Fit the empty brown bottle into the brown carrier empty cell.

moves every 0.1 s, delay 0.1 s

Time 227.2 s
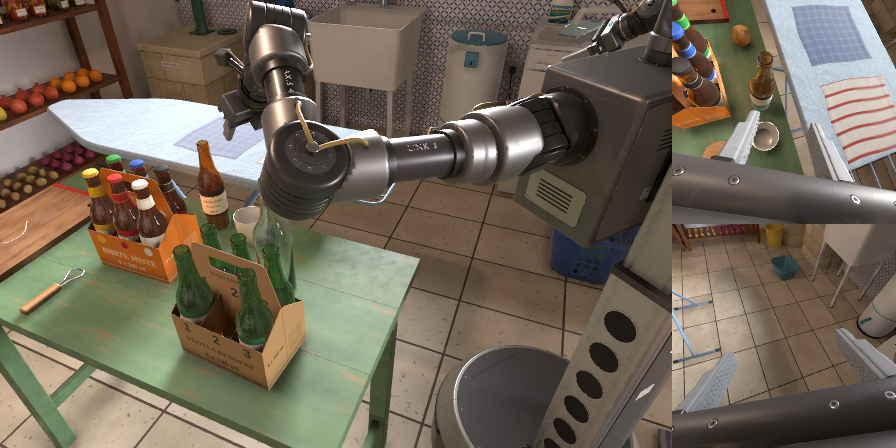C535 R665590586444557560557475578110e765547530 L450594467461576552576495565054e489565378

L493500505499496499500e503476502
L493500505499496500500e504473503
L488502508497494499500e506459509
L480504513496490497500e506445524
L475506517495487496500e505444539
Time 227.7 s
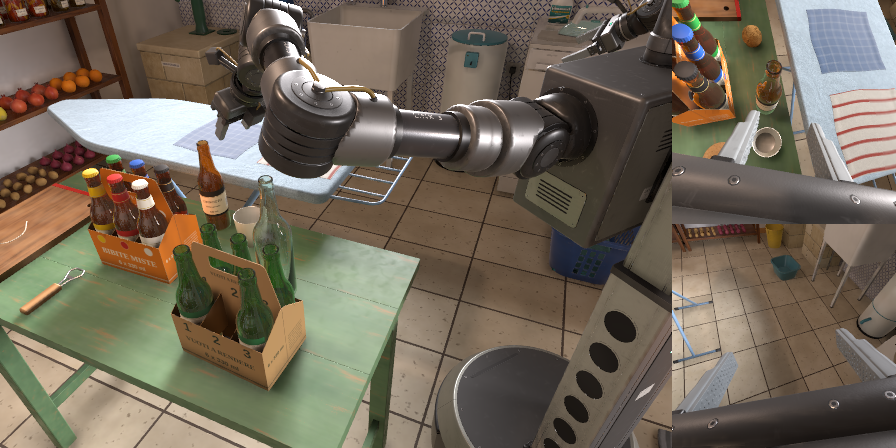C535 R665589586444557560557474578110e765547530 L443595471458580543568496573054e492545384

L472507519494485496500e503455551
L472508518494484496500
L478507514496487497500
L485505510497490498500
L492503503
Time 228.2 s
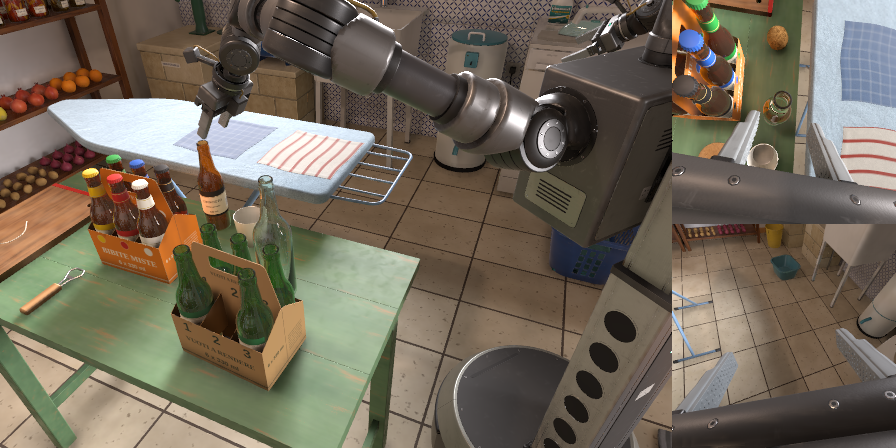C535 R665590586444557560557475578110e765547530 L431599480455586525548500588054e492530409

L497500500
hold
hold
L496509502
L491519504
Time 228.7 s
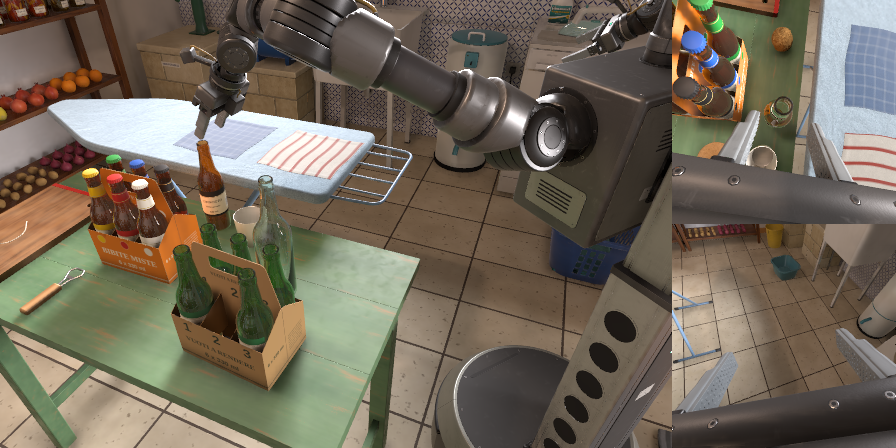C535 R665590586444557560557475578110e765547530 L430600480455586524547500588054e492530411

L487526506
L485527506500500501500
L487523505
L490518504
L495509503
